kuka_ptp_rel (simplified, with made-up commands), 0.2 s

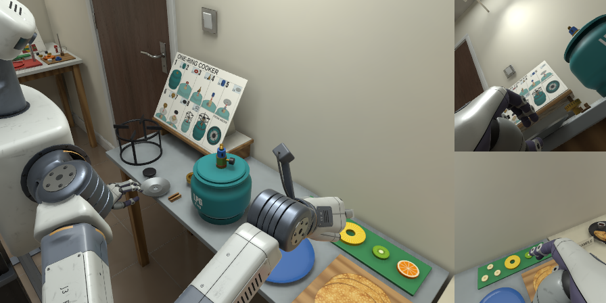R joints 108 117 -92 122 -92 51 -119, 422 -483 339, 45 54 -71, 77 -64 0, 96, tips 15 -12 123, 24 104 125, 6 106 126, -10 40 66, -21 39 60. L joints 11 42 -93 105 -95 -95 116, 353 146 20, 93 0 -37, -37 0 -93, 23, tips 15 -28 125, 24 -66 125, 6 -65 125, -10 -40 66, -22 -40 60. Torso joints 658. Base. Camera -55 -733 820, 58 60 -56, 73 -69 2

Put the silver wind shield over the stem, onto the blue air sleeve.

L: PTP_REL {A1 0.66, A2 -0.40, A3 0.50, A4 -0.98, A5 0.79, A6 0.73, A7 0.66}
